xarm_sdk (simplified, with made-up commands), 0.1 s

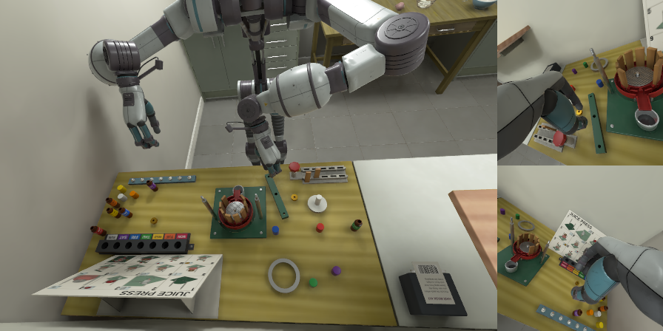R 539 -352 359, 3 0 -100, 100 0 3, 41, tips 21 27 153, 34 89 154, 9 88 155. L 572 30 155, 3 1 -100, -86 -51 -4, 8, tips 21 -38 153, 23 -78 154, 8 -55 93. Base. Camera 1045 54 899, -55 -12 -82, -2 99 -13
right.set_servo_cartesian([538.7, -351.7, 359.4, 178.5, -0.3, 90.0])
right.set_gripper_position(290)
right.move_thumb(21.1, 27.5, 153.3)
right.move_index(33.5, 88.7, 154.5)
right.move_middle(9.2, 88.4, 154.7)
left.set_servo_cartesian([572.4, 30.2, 155.1, -177.9, -0.4, -59.1])
left.set_gripper_position(56)
left.move_thumb(21.5, -38.1, 153.0)
left.move_index(23.4, -78.2, 154.5)
left.move_middle(8.1, -54.6, 92.9)
base.move(0.0, 0.0, 0.0)

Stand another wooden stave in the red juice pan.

right.set_servo_cartesian([538.9, -351.3, 360.0, 178.6, -0.1, 90.0])
right.move_thumb(20.9, 27.7, 153.3)
right.move_index(33.4, 88.5, 154.8)
right.move_middle(9.1, 88.6, 154.8)
left.set_servo_cartesian([560.0, 88.1, 145.1, -178.9, -0.2, -68.1])
left.set_gripper_position(57)
left.move_thumb(21.5, -38.0, 153.0)
left.move_index(23.0, -78.1, 154.5)
left.move_middle(8.0, -54.8, 93.0)
